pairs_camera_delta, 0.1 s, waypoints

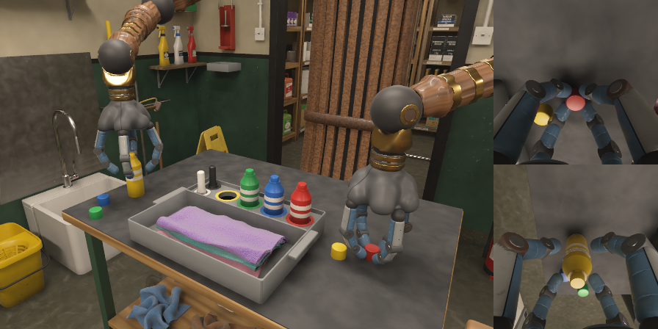R -311 4 912, 0 93 37, 19 36 -91, 68, tips 0 -44 179, 44 0 179, 0 44 179, -44 0 179. L 252 169 678, 0 93 37, 98 -7 17, 24, tips 0 21 179, 22 0 179, 0 -22 179, -23 0 179. Base. Camera 428, 0 -93 -37

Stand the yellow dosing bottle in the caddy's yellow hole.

R: position x=+1 y=-1 z=+0 rotation rx=+0.3 ry=-0.1 rz=+0.2 grip=+1 thumb thumb_x=+0 thumb_y=+0 thumb_z=+0 index index_x=+0 index_y=+0 index_z=+0 middle middle_x=+0 middle_y=+0 middle_z=+0 ring ring_x=+0 ring_y=+0 ring_z=+0 | L: position x=+0 y=+0 z=+0 rotation rx=+0.0 ry=-0.1 rz=+0.1 grip=-15 thumb thumb_x=+1 thumb_y=-8 thumb_z=-5 index index_x=-12 index_y=+0 index_z=-5 middle middle_x=-1 middle_y=+11 middle_z=-5 ring ring_x=+9 ring_y=-1 ring_z=-4 | base forward=+0 left=+0 turn_left=+0.0
